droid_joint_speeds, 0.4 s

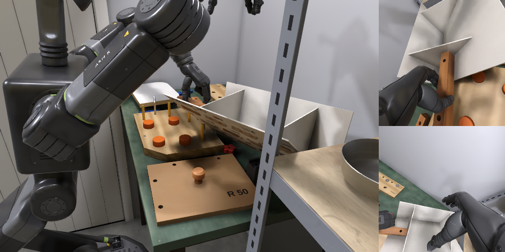R joints 140 18 -77 68 -90 106 -129, 492 -75 433, 0 0 -100, 100 0 0, 96, tips 15 -12 123, 21 106 124, 4 106 125, -13 107 122, -28 104 102. L joints 127 38 -105 115 96 -56 40, 437 50 124, -11 1 -99, -75 66 9, 32, tips 27 -25 124, 17 -81 126, 5 -63 125, -10 -43 56, -22 -38 54. Torso joints 209. Base. Camera 158 -761 492, 27 84 -47, 95 -30 1

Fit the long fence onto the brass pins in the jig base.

[0.00, -0.01, 0.00, -0.01, 0.00, 0.00, 0.00, 0.00, 0.000, 0.000, 0.000, 0.000, 0.000, 0.000, 0.000, 0.000, 0.000, 0.000, 0.000, 0.000, 0.000, 0.000, 0.000, -0.03, -0.01, 0.04, -0.04, 0.07, -0.02, -0.24, 0.83, 0.003, 0.008, 0.001, -0.005, -0.009, 0.000, 0.000, 0.000, 0.000, 0.000, 0.000, 0.000, 0.000, 0.000, 0.000, 0.000, 0.000, 0.000, 0.000]
